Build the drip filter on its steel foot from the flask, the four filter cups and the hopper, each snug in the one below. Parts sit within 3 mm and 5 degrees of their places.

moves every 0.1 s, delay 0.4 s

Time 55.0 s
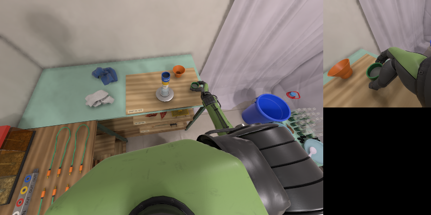C564 R564666374445557561575500567057t515510625i524582625m506582625r490540566e580621257

Rt500512499i499491499m500492499r500500497
Rr500500497
Rt501513499
Rr500501497
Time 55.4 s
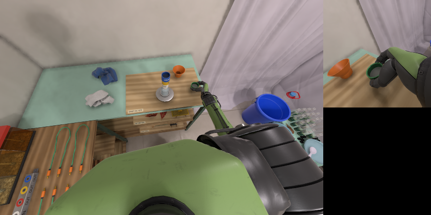C564 R564666374445557561575500567054t515513624i524581625m506582625r490540563e580621257

R499499500
R498493500
R496486499m500494499r500501498
R491474497
R483465495
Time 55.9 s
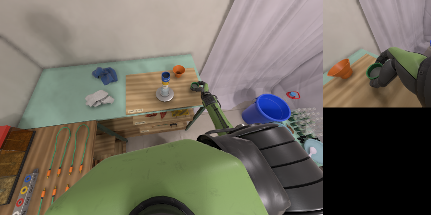C564 R564666374445557561575500567053t515512624i524580625m506581625r490541559e580621257

R476458494r500501498
R471454493500499500500
R468453492
R467455492
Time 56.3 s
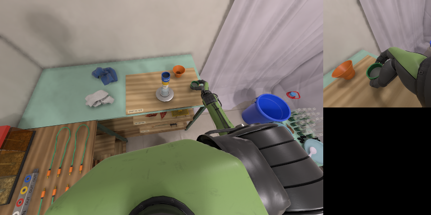C564 R561657373445557561574500567053t515512624i524580625m506581625r490542557e583620255

R467455492500499500500
R467456492
R466456492500498500500
R464457493500497500500
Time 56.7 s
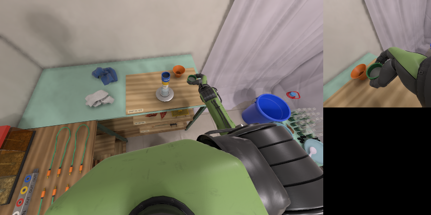C564 R549638370445557561574500567053t515512624i524580625m506581625r490543555e581621255

R462460493501495500500
R459464492501493500500
R456475491500491500500
R456486491500490500500
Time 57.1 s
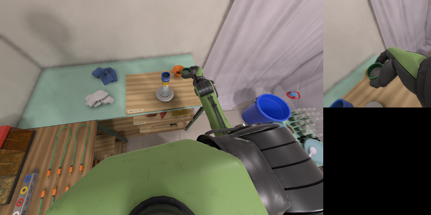C564 R535619367444557560573500569053t515512624i524580625m506581625r490543555e570625261

R462500492500491500500
R471509493500493500500
R483513495500496500500
R492512497500498501500
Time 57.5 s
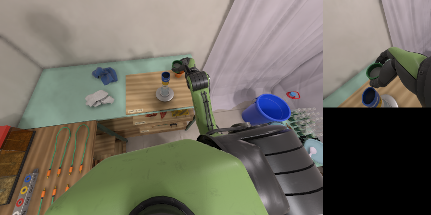C564 R518606363438557553565500576053t515512624i524580625m506581625r490543555e549628266

R497507499
hold
hold
R500500500
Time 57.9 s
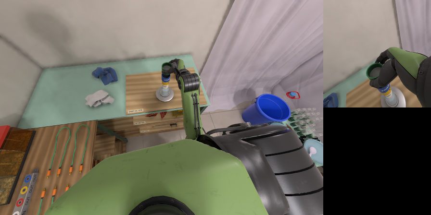C564 R508609360433557548558499582053t515512624i524580625m506581625r490543555e541630261

R500502500500500499500
R500504501499499499500
R500504501
R500504501499500499500
R500505500
